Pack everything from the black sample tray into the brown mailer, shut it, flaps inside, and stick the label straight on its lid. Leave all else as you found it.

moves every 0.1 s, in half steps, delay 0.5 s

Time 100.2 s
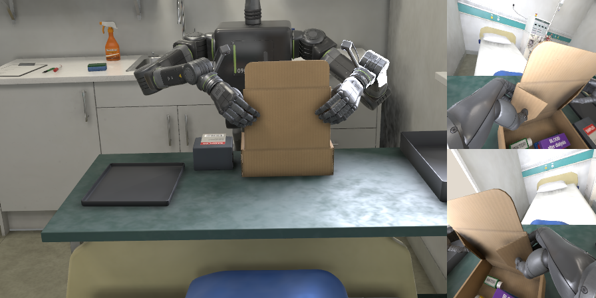C518 R520608654579562499499500400011t514538621i520563624m504565623r487564621l472569609e436597742 L565608652422562506508500600012t515463621i521436624m504435624r487435621l472431609e625616740

Rt501509498i500491498m500497500 Lt501494498i500504499
Rt501506498i500493498 Lt501495498i500503499
R493496505t500502499i500498499m500500499r500501500l500501500 L506498503t500498500i500501500
R481496504498500500500t500500499i500501499m500501499l500502500 L516496502t500501500i500499500m500499500r500499500l500499500
R461496503496502501500t500499500i500502500m500502500r500503500l500503500 L534496500498500498500t500502500i500499500m500498500r500498500l500498500
R443496503494504503500t500499499i500502499m500503500r500503500l500503500e463496517 L549496498t500502500i500499500m500498500r500497500l500497500
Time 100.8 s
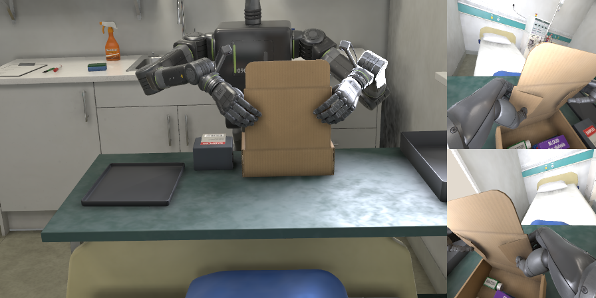C518 R521608653579562499499500400004t514540621i521558624m504560623r487562621l472561609e438597741 L564608651421562506508500600005t514461621i521441623m504440623r487437620l472438609e624616740

R437496506491504505500t500499500i500502500m500503500r500504500l500504500 L553496499499498496500t500501500i500499500m500498500r500497500l500497500
R440496510489504507500t500494500i500506500m500507500r500507500l500508500 L547494498499498496500t500505500i500495500m500494500r500494500l500493500
R455494522485506510500t501484502i500514501m500513501r500512500l499515500 L537486495497500496500t501516502i500485501m500487501r500489501l499485500
R469494538478510515500t501483503i500512502m500512502l500513500 L529476492497500494500t501522502i500481501m500482501r500486501l500484500
R485492556474512517500t501487502i500509501 L524462487497498494500t501524502i500479501m500481501r500482501l500483500
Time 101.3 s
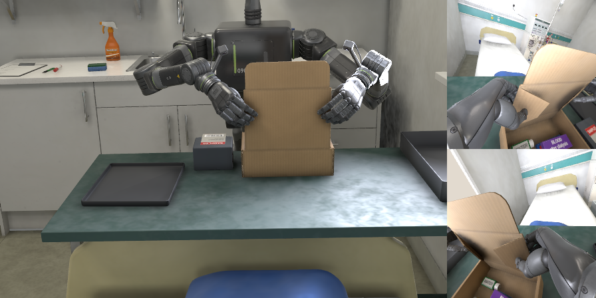C518 R516608653578562497498498400010t514537622i521561624m504561623r487563621l472563609e436597742 L569608651422562506508500600011t514464622i521438624m504437624r487435620l472437609e625616740

R496492566469514518500m500503501 L520452484495498491500t500517501i500487500m500486501l502489500
R499490570469514518500t500497500l501501500 L515440480493498489500i500493500
R501490571467514520500m500501500 L509430475493498489500t500504500l501497499
R499490568467514520500 L503426474494496487500
R501490567467514520500 L498428471494498487500l499497499
